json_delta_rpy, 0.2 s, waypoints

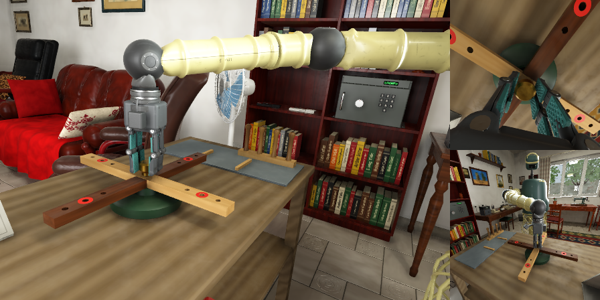R 824 346 881, -1 0 -100, -95 -33 1, 34. Base. Camera 349 792 1124, 49 -82 -30, -85 -53 7

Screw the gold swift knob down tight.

{"arm": {"position": {"x": 1.3, "y": -0.7, "z": 0.0}, "rotation": {"roll": -0.5, "pitch": -0.3, "yaw": -15.4}, "grip": 0.39}, "base": {"forward": 0.0, "left": 0.2, "turn_left": 0.0}}
